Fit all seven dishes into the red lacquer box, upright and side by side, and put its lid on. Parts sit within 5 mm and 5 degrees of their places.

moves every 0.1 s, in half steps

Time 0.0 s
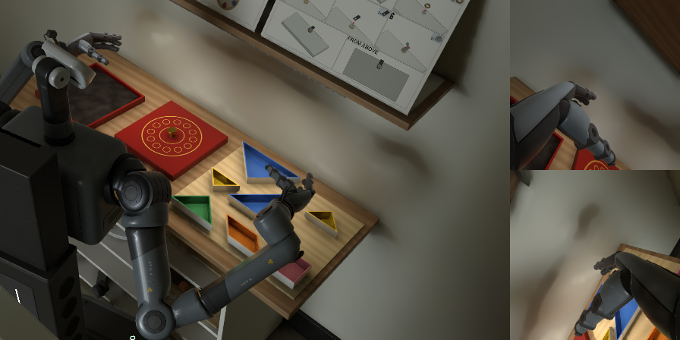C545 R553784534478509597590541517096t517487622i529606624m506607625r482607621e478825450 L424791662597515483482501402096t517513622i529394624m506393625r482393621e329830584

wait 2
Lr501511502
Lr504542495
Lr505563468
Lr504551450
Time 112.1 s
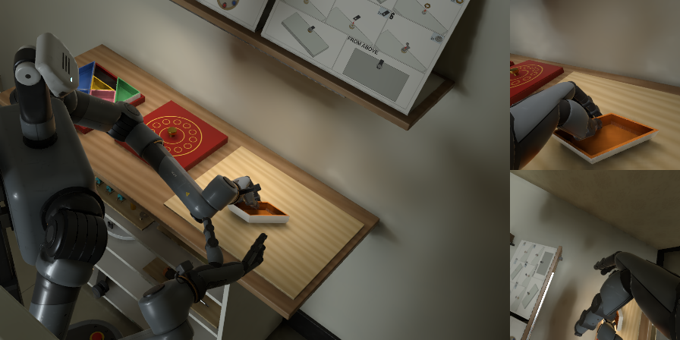C545 R515750455513487598595530491096t517487622i529606623m506607625r482607621e420812409 L539842560555584502506498400000t517461622i524447624m506448624r487459560e442795585

L502454499500504500500t504473487i499516492m500514492r500499497
L503450501500510500500i499516493e500478524
L504456503500520500500t505469484i499517492m500516491r500499498
L505468502500530500500t506466481i498520490m500517489r500499499
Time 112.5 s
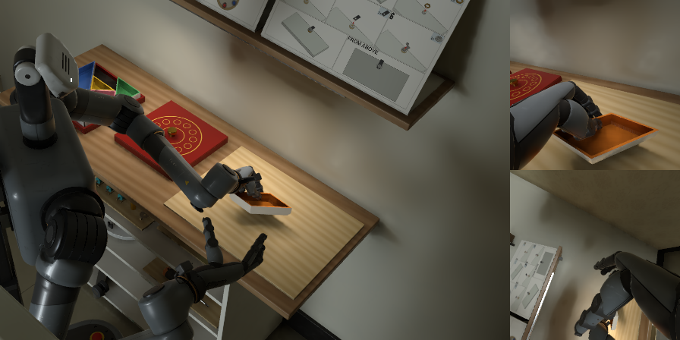C545 R515750455513486598595530491096t517487622i529606623m506607625r482607621e420812409 L540832560555584498498498400000t517461622i524447625m506448624r487458557e441791590

L508480503500540500500t506464480i498521489m500518489r500499499
L510488502499546498500
L510494502499550498500e469472546
L512498501500552500500e472468544
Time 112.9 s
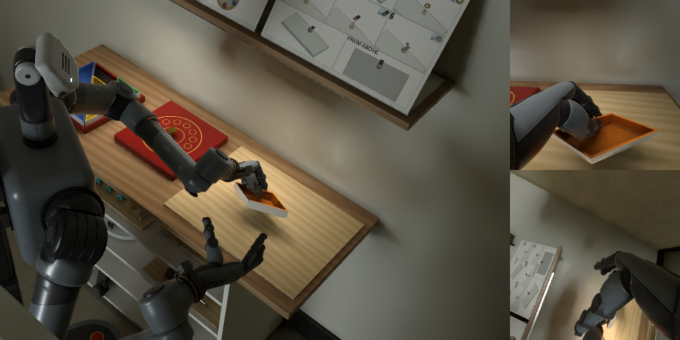C545 R515750455513486598595530491096t517487622i529606623m506607625r482607621e420812409 L542829560552583480466499406000t517461622i524447624m506448624r486457557e436786599

L512502501498548501500e476474534
L511508499498542501500e481480525
L509510500499532498500
L505510502499522498500
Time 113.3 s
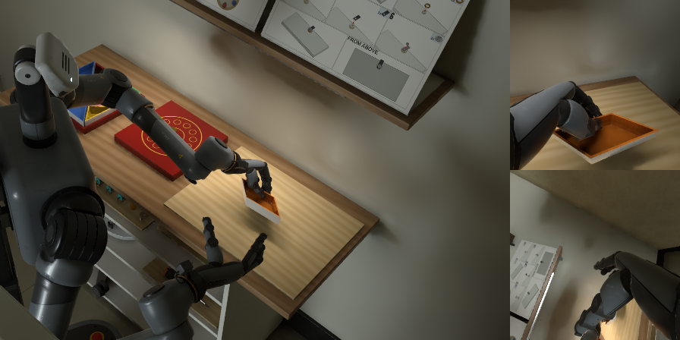C545 R515750455513487598595530491096t517487622i529606623m506607625r482607621e420812409 L544831559543583465439499421000t517461622i524447624m506448624r486457557e432782605

L503510501498512501500
L500508500
L500504500500502500500
hold
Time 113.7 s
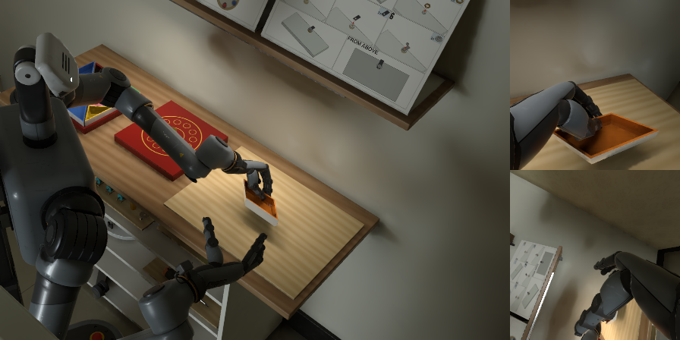C545 R515750455513486598595530491096t517487622i529606623m506607625r482607621e420812409 L545832559541583462434498425000t517461622i524447624m506448624r486457557e431782605

hold
hold
L498504501
L498512501501500497500
L499522498502500495500
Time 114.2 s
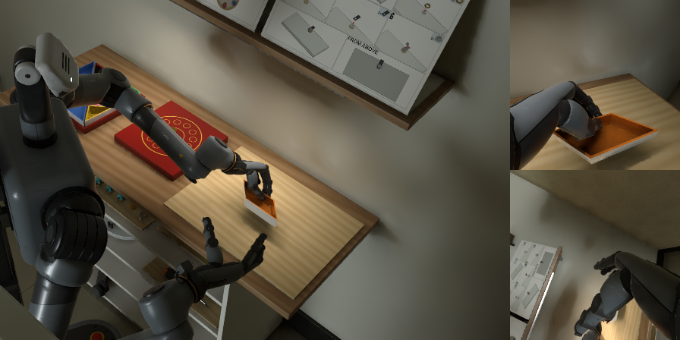C545 R515750455513486598595530491096t517487622i529606623m506607625r482607621e420812409 L544834560541583463434499425000t517461622i524447624m506448624r486457556e431783605

L499528498504500494500
L499534498505500493500
L500536500504498494500e497520490
L500528500
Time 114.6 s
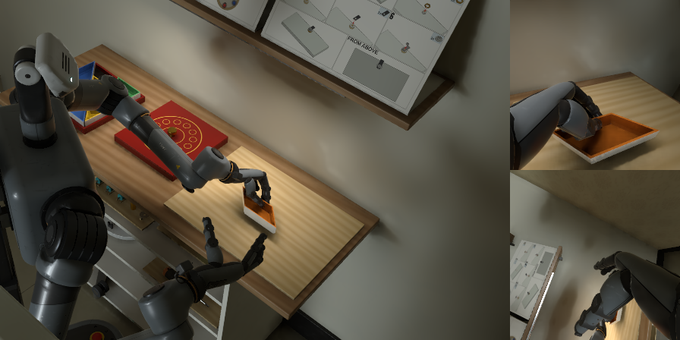C545 R515750455513487598595530491096t517487622i529606623m506607625r482607621e420812409 L545841559545582465435504424000t517461622i524447624m506448624r486457556e430787602

L500520500501500497500
L500514500
L500508500
hold
